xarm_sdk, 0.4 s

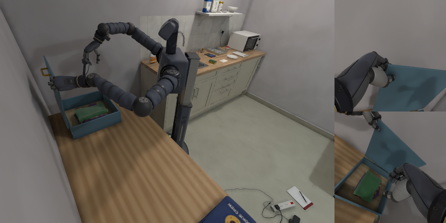R 570 5 1244, 0 0 -100, 86 51 0, 30, tips 15 24 124, 21 69 125, 4 69 125, -12 70 121, -27 71 109. L 708 268 1232, 70 -54 -47, -71 -62 -35, 4, tips 16 -38 124, 21 -58 125, 4 -56 125, -13 -54 123, -27 -55 109. Base. Camera 253 1101 1690, -16 -77 -62, -99 13 9
right.set_servo_cartesian([570.0, 4.7, 1243.6, -180.0, -0.2, 120.5])
right.set_gripper_position(264)
right.move_thumb(15.2, 24.3, 124.3)
right.move_index(20.7, 68.8, 125.3)
right.move_middle(3.9, 69.3, 125.2)
right.move_ring(-12.1, 69.6, 121.3)
right.move_little(-27.3, 71.3, 109.0)
left.set_servo_cartesian([708.0, 267.7, 1231.8, -143.8, -54.2, -79.8])
left.set_gripper_position(37)
left.move_thumb(15.7, -37.7, 123.5)
left.move_index(21.0, -58.0, 124.6)
left.move_middle(4.4, -55.8, 125.3)
left.move_ring(-13.2, -54.2, 122.7)
left.move_little(-27.0, -55.4, 109.4)
base.move(0.0, 0.0, 0.0)

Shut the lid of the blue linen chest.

right.set_servo_cartesian([570.2, 4.7, 1243.1, -180.0, -0.1, 120.5])
right.set_gripper_position(266)
right.move_thumb(15.0, 24.4, 124.3)
right.move_index(20.8, 68.7, 125.3)
right.move_middle(3.9, 69.2, 125.2)
right.move_little(-27.8, 71.0, 109.5)
left.set_servo_cartesian([676.7, 249.6, 1225.6, -141.4, -51.7, -83.6])
left.set_gripper_position(0)
left.move_thumb(15.7, -54.7, 116.5)
left.move_index(20.4, -51.7, 122.2)
left.move_middle(4.3, -49.5, 122.4)
left.move_ring(-12.0, -48.6, 119.7)
left.move_little(-27.0, -55.5, 109.4)
